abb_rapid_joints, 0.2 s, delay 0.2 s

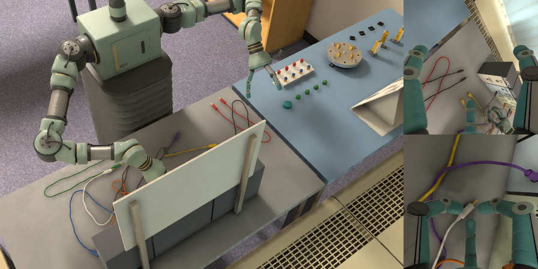R joints 72 43 -89 106 77 -58 97, 553 -108 874, 38 42 -82, 92 -28 28, 27, tips 0 -22 132, 18 11 132, -19 10 132. L joints 83 82 -71 127 87 -75 -115, 509 381 1099, 73 -9 -67, 67 -6 74, 142, tips 0 82 147, 71 -41 147, -71 -41 147. Torso joints 380. Base. Camera 1300 -538 2317, -49 37 -79, 57 82 3
T_ROB_R: MoveAbsJ [71.5,43.0,-88.9,106.2,77.0,-57.9,97.3], vmax, fine, tool0;
T_ROB_R: g_MoveTo 26.5;
T_ROB_R: Set_thumb [0.0,-21.6,132.1];
T_ROB_R: Set_index [18.0,10.6,132.2];
T_ROB_R: Set_middle [-18.6,10.4,132.4];
T_ROB_L: MoveAbsJ [83.4,82.0,-70.6,127.1,87.0,-75.3,-114.7], vmax, fine, tool0;
T_ROB_L: g_MoveTo 142.1;
T_ROB_L: Set_thumb [0.0,82.0,146.6];
T_ROB_L: Set_index [71.1,-41.0,146.5];
T_ROB_L: Set_middle [-71.1,-41.0,146.5];
Set_torso [379.6];
Set_base [0.0,0.0,0.0];

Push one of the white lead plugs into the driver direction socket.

T_ROB_R: MoveAbsJ [69.7,42.4,-89.0,103.4,76.7,-55.5,92.9], vmax, fine, tool0;
T_ROB_R: Set_thumb [0.0,-21.8,132.2];
T_ROB_R: Set_index [18.3,10.7,132.3];
T_ROB_R: Set_middle [-18.9,10.5,132.5];
Set_base [0.1,0.0,0.0];
